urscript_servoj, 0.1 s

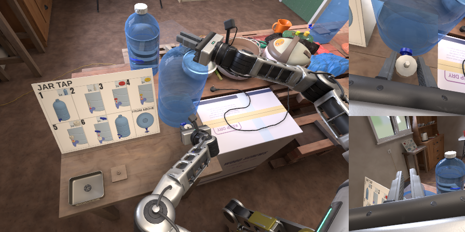R joints 88 36 -75 87 -161 35 65, 690 -109 415, 95 32 -1, 32 -95 0, 14. L joints 81 12 -105 90 29 -55 -98, 547 -65 80, 70 -30 -65, -39 -92 -1, 39. Torso joints 378. Base. Camera 306 283 759, 39 -41 -82, -64 -76 8
servoj([1.5416, 0.6231, -1.3175, 1.5186, -2.8141, 0.6118, 1.1416]) # right
rq_move(223) # right
servoj([1.4125, 0.2069, -1.8359, 1.5752, 0.5013, -0.9609, -1.7101]) # left
rq_move(165) # left
set_torso([0.378])
set_base([0.000, 0.000, 0.0000])

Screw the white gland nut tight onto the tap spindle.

servoj([1.5055, 0.6184, -1.3180, 1.5112, -2.8530, 0.6019, 1.1608]) # right
rq_move(222) # right
servoj([1.4138, 0.1796, -1.8325, 1.5016, 0.5322, -0.9158, -1.7460]) # left
rq_move(167) # left
set_torso([0.377])
set_base([0.000, 0.000, -0.0002])
